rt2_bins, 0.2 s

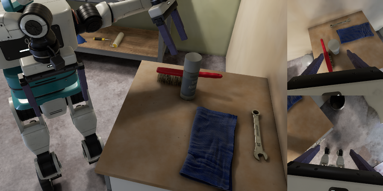R 440 19 1103, 0 0 -100, 0 -100 0, 128. L 358 476 1131, 38 30 -88, 61 -79 0, 100. Camera 1012 -12 1620, -65 34 -68, 46 89 0

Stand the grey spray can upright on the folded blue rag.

0 128 128 128 128 128 128 0 134 132 115 128 128 128 57
